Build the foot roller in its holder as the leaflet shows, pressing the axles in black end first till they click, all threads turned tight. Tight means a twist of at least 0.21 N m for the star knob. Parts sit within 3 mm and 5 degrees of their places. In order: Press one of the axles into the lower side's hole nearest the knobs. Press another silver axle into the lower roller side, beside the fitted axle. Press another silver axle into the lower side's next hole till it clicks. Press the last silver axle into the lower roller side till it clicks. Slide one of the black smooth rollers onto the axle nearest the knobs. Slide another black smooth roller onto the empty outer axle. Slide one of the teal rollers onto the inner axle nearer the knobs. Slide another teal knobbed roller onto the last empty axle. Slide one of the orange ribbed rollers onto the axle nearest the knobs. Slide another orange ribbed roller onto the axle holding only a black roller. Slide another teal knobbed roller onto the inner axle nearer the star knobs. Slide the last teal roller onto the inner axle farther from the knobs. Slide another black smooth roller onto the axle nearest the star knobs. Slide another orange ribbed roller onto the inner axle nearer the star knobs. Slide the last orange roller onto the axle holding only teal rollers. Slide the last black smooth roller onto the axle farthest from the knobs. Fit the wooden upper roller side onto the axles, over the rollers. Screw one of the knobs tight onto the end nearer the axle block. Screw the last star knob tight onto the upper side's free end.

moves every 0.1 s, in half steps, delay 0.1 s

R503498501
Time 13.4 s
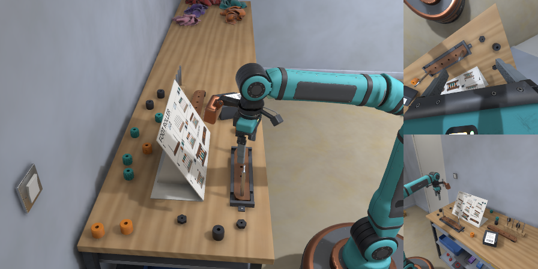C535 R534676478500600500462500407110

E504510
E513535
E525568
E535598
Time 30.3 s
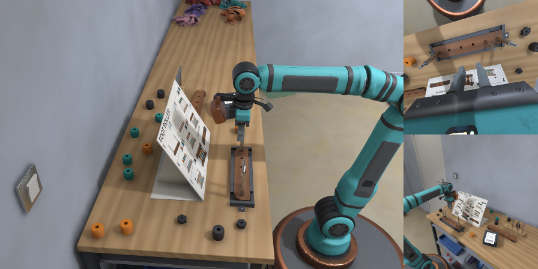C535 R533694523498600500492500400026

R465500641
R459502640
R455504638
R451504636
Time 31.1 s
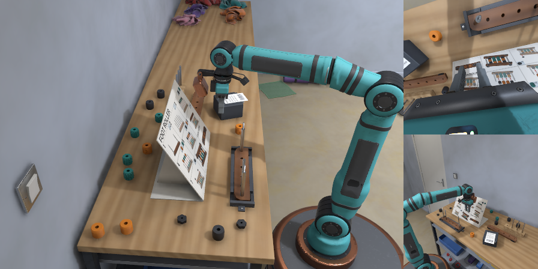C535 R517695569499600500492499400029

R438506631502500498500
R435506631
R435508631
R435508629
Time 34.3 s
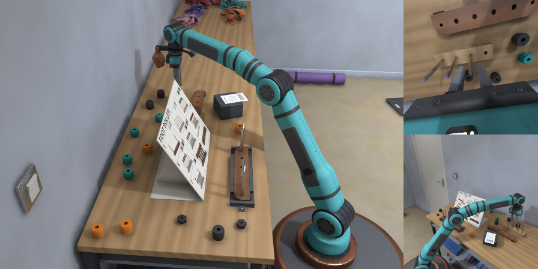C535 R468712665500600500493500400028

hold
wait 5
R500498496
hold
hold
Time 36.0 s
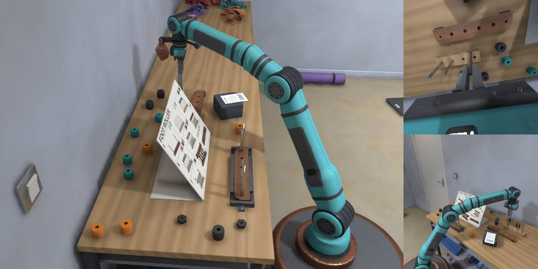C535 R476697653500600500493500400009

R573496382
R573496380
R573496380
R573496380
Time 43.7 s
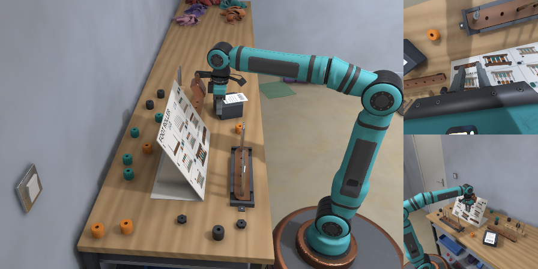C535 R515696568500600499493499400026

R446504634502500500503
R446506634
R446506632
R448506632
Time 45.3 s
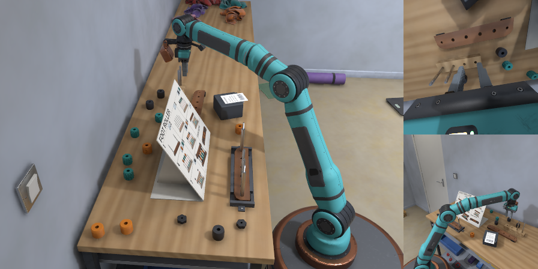C535 R478699657500600499493499400029

R456502610
R469502573
R485500535
hold
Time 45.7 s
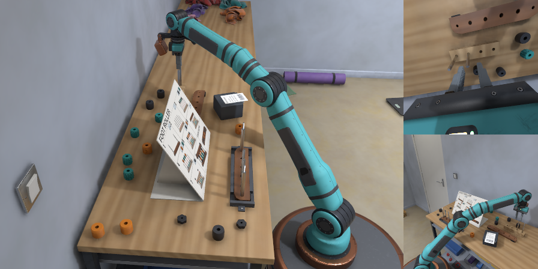C535 R470700677500600499493499400029

hold
hold
hold
hold
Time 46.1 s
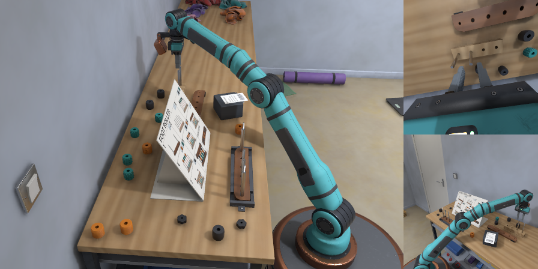C535 R470700678500600500493500400029

hold
R502494496
hold
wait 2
R502528496
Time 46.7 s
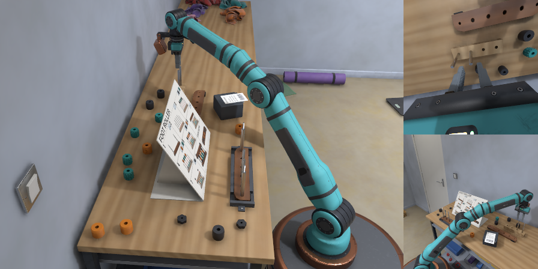C535 R470700678500600500493500400029

R502558496
R502566496
R502552496
R502528496
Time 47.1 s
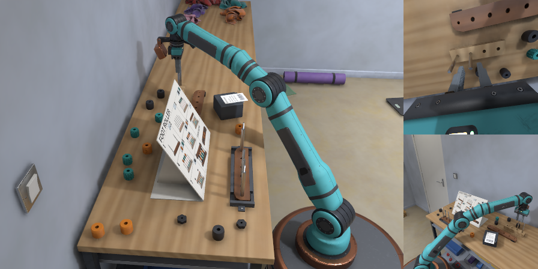C535 R470707678500600500493500400029

R502512496
R500504498
hold
hold
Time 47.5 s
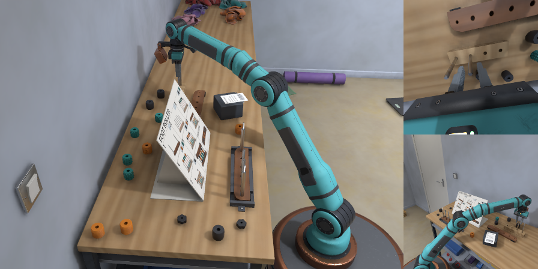C535 R470711677500600500493500400029

R502496498500500500471
hold
hold
hold
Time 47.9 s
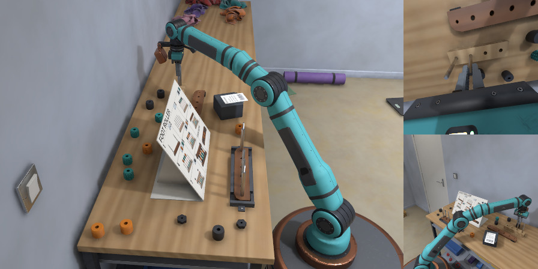C535 R470712678500600500493500400009

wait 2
R502462496
R503428492
R514412471
R528420442
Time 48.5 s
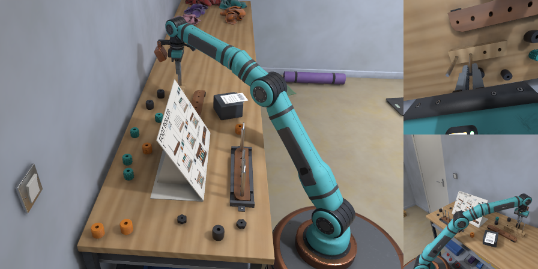C535 R470707677500600500493500400009

R543448406
R553474384
R559494371
R560500367
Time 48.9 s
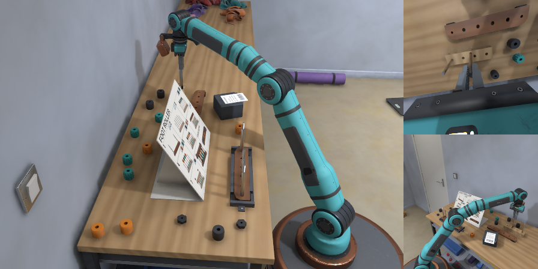C535 R475698665500600500493500400009

R560502367
R562502367
R562502367
R562502367
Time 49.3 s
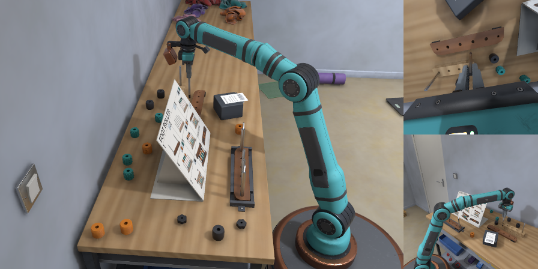C535 R485698643500600500493500400009

R562502367
R562504367
R562504367
R560502367
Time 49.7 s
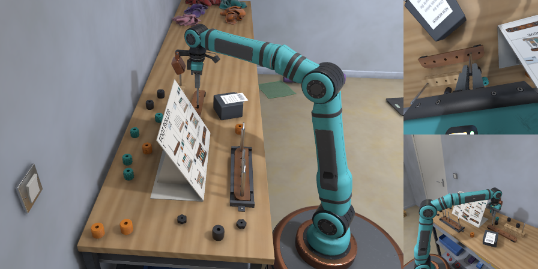C535 R496700621500600500493500400009

R560502367
R562502367
R562504367
R562504367
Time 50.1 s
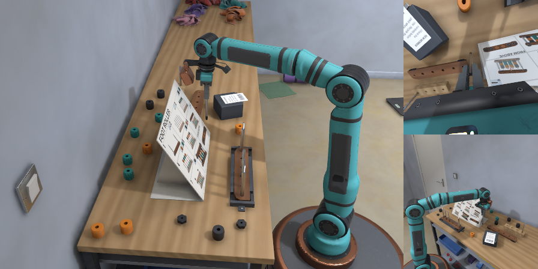C535 R506701599500600500493500400009

R560504369
R562504369
R562502369
R562502369
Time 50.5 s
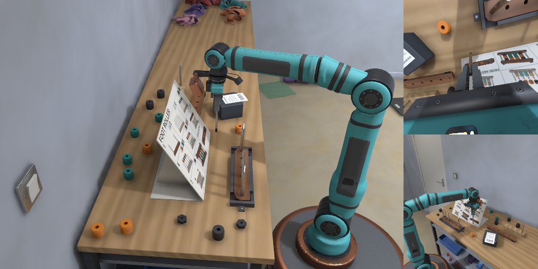C535 R516702577500600500493500400009

R562502369
R562504369
R562504369
R560504369
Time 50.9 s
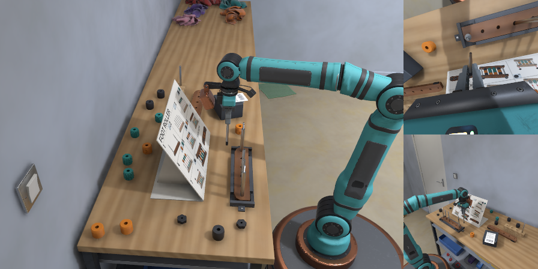C535 R526703555500600501493501400009

R557502375
R552502388
R536500423
hold
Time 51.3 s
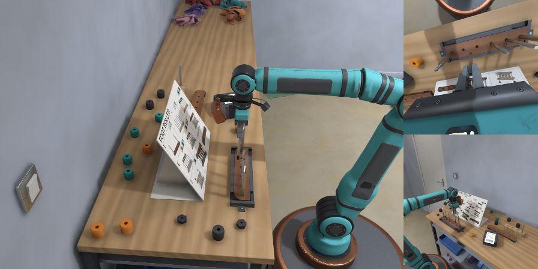C535 R536704534500600501493501400009

hold
R502498498500500500500
hold
hold
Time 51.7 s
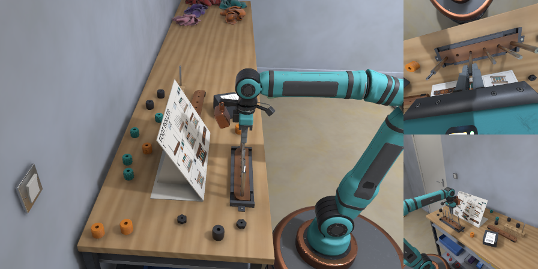C535 R538704529500600500493500400009

R502506500
R502516500
R502524500
R502524500
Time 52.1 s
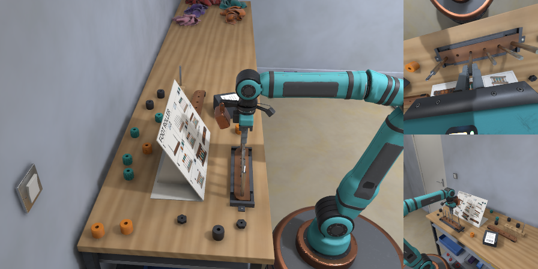C535 R538705529500600500493500400009

R502524500
R502524500
R502524498
R502522498
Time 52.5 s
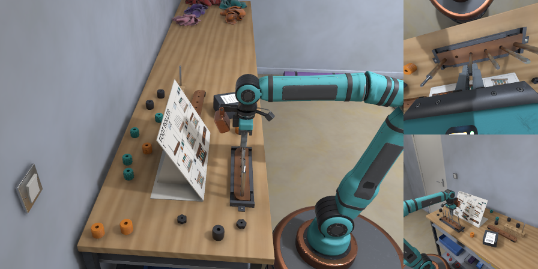C535 R538710529500600500493500400009

R502518498
R502518500
hold
hold
R502502498
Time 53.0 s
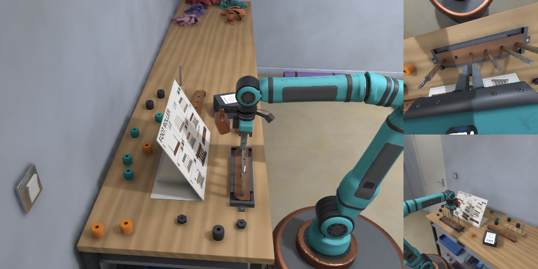C535 R538711529500600500493500400009

R502492498
R502488498
hold
hold
hold
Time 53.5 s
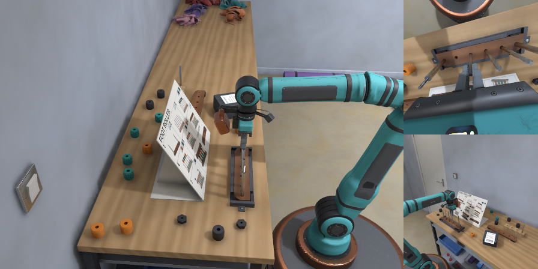C535 R538711529500600501493501400009

hold
hold
R502498500
R502502500498500500517
R502504500
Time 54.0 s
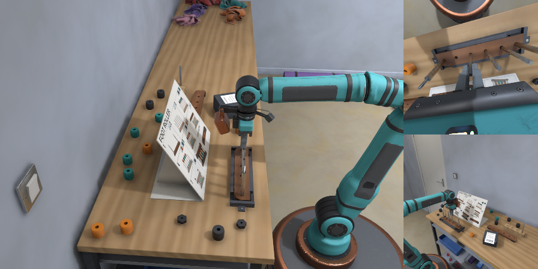C535 R538710529500600501493501400009

hold
hold
R502494500
R502464502
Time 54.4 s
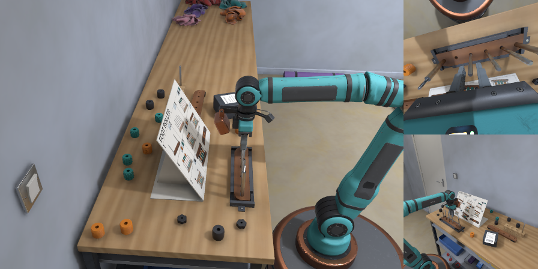C535 R538711529500600500493500400026

R498430506
R488408531500500502500
R476410560500500504500
R463436593
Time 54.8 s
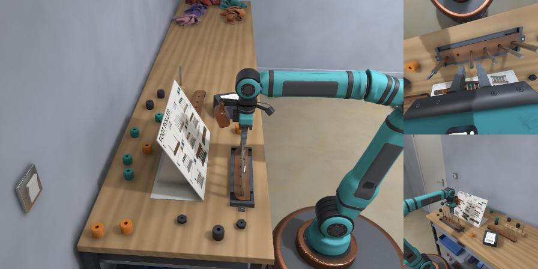C535 R537702530500600500493500400026

R452464614500500506500
R449486628
R448496632502500506500
R448498634502500506500
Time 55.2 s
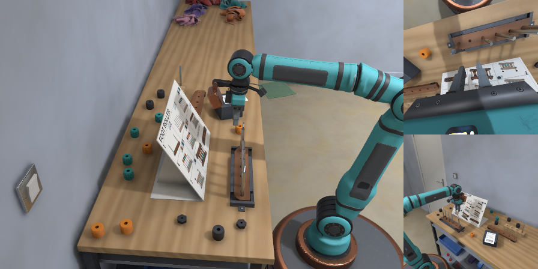C535 R530694547497600499493499400026

R448498634503500508500
R448500634502500506500
R446500634502500506500
R446500634502500506500
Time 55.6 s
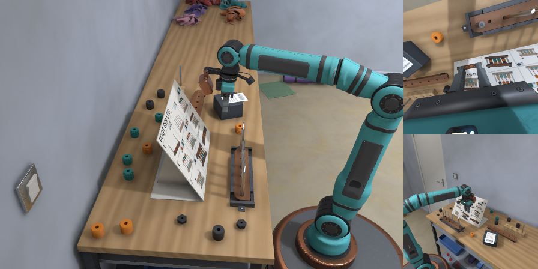C535 R521694570493600500493499400026

R446500632503500508500
R448502632
R447502632503500508503
R448504634
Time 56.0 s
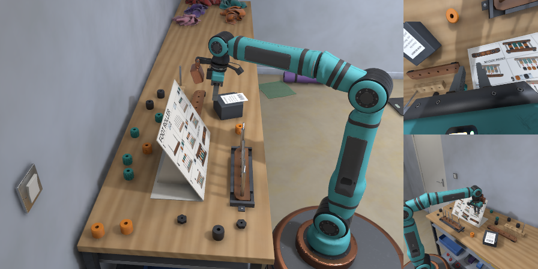C535 R511694592490599500493499400026

R447504632503500508500
R445504632
R445504632503500508500
R445506632
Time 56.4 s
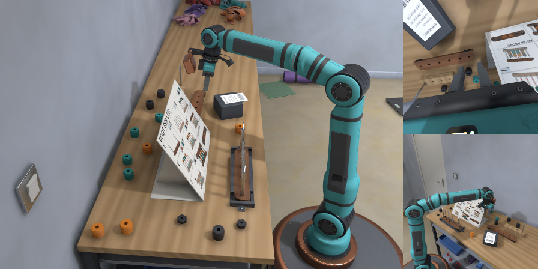C535 R502695614486599500493499400029

R447506630503500508500
R447508628
R447506630503502508500
R447508630
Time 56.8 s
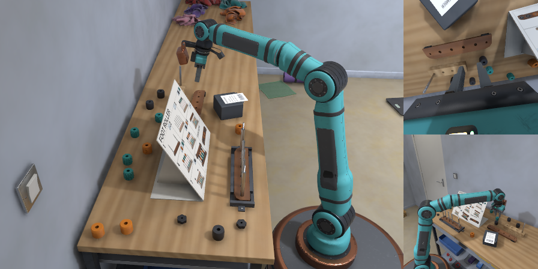C535 R493696637483598501493500400029

R447508630501500508500
R446508629
R446508629501500508500
R445508628502500506500
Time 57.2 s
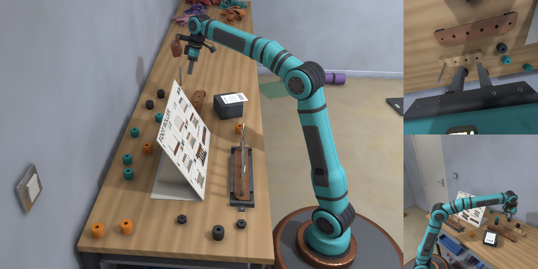C535 R483698659479598501493499400029

R447508626503500508500
R449506618
R456506606502500506500
R471502570
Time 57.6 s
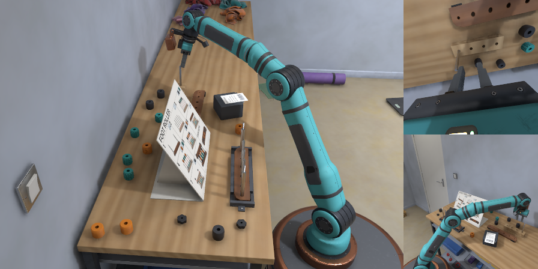C535 R474699681476597501493500400029

R486500533
hold
hold
hold
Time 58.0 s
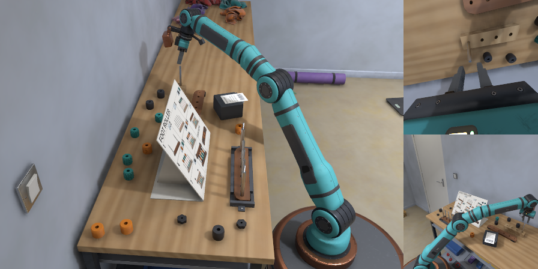C535 R471700690474597502493500400029

hold
hold
R500528498
R500556496
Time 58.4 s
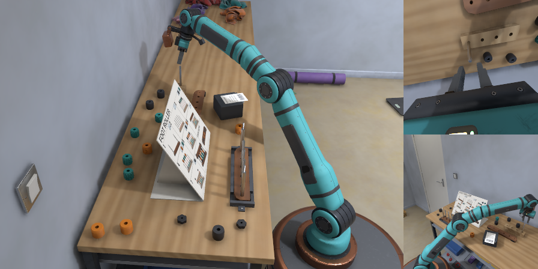C535 R470700690474597502493500400029

R500566496
R502550496
R504528496
R502514498
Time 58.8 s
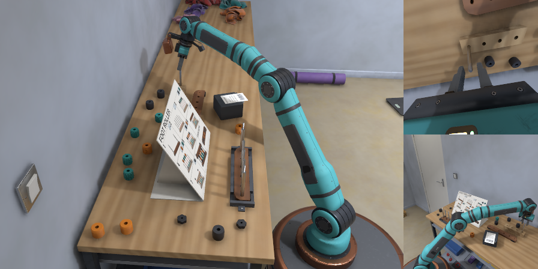C535 R470709690474597502493500400029

hold
hold
R502496498500500500471
R502496498
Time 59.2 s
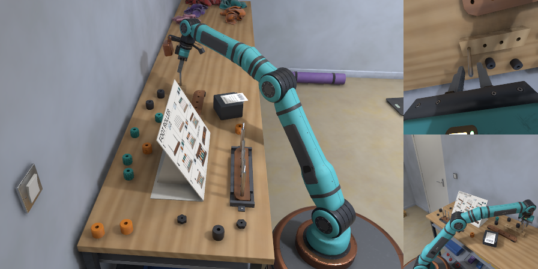C535 R470712690474597502493500400029

hold
hold
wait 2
R502464498
R502432494
